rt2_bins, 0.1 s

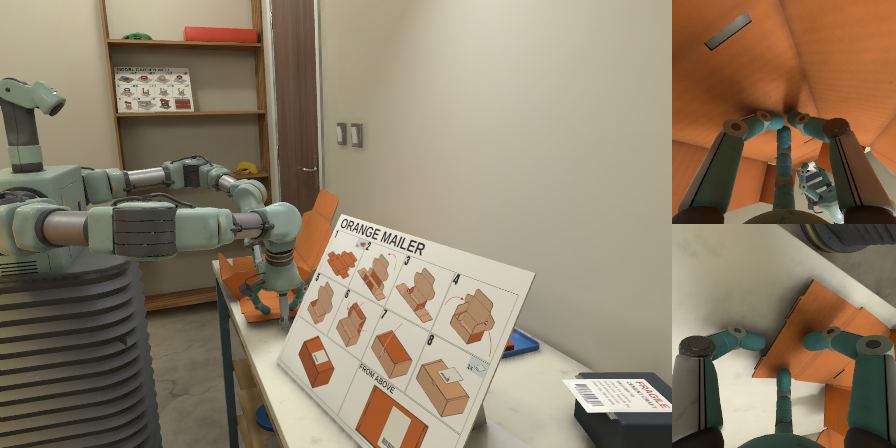R 548 -246 10, 1 26 -97, 0 97 26, 46, tips 0 -31 133, 27 15 133, -27 15 132. L 561 13 17, 13 -45 -88, 99 6 11, 7, tips 0 13 146, 8 -4 144, -11 -6 146. Base. Camera 408 -1239 451, 26 94 -23, 96 -27 -2

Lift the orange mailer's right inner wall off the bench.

0 128 129 126 117 129 129 171 128 128 128 128 128 128 128 128 128 128 128 128 128 128 128 192 128 128 128 128 128 128 128 128 128 128 128 128
